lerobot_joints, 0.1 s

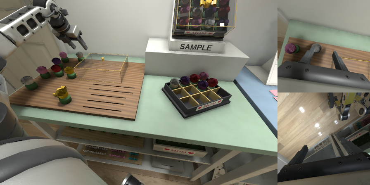R joints 134 105 -105 141 -74 115 -139, 221 -360 93, 0 0 -100, 0 100 0, 110. L joints 80 82 -62 66 -101 76 5, 467 654 110, 46 19 -87, 37 -93 0, 60. Torso joints 224. Base. Head 32 42. Camera 110 44 343, 62 39 -68, 53 -85 0
{"right_j1.pos": 133.8, "right_j2.pos": 104.6, "right_j3.pos": -105.1, "right_j4.pos": 140.6, "right_j5.pos": -74.3, "right_j6.pos": 115.2, "right_j7.pos": -139.0, "right_grip.pos": 100, "left_j1.pos": 79.8, "left_j2.pos": 81.8, "left_j3.pos": -62.1, "left_j4.pos": 66.3, "left_j5.pos": -101.2, "left_j6.pos": 75.9, "left_j7.pos": 4.7, "left_grip.pos": 55, "t1.pos": 223.6, "forward.pos": 0.0, "left.pos": 0.0, "turn_left.pos": 0.0, "pan.pos": 32.1, "tilt.pos": 42.5}

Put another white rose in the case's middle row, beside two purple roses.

{"right_j1.pos": 133.7, "right_j2.pos": 104.6, "right_j3.pos": -105.1, "right_j4.pos": 140.6, "right_j5.pos": -74.5, "right_j6.pos": 115.1, "right_j7.pos": -139.1, "right_grip.pos": 100, "left_j1.pos": 85.1, "left_j2.pos": 80.5, "left_j3.pos": -68.1, "left_j4.pos": 58.9, "left_j5.pos": -99.5, "left_j6.pos": 74.0, "left_j7.pos": -1.1, "left_grip.pos": 55, "t1.pos": 224.0, "forward.pos": 0.0, "left.pos": 0.0, "turn_left.pos": 0.0, "pan.pos": 32.1, "tilt.pos": 42.5}
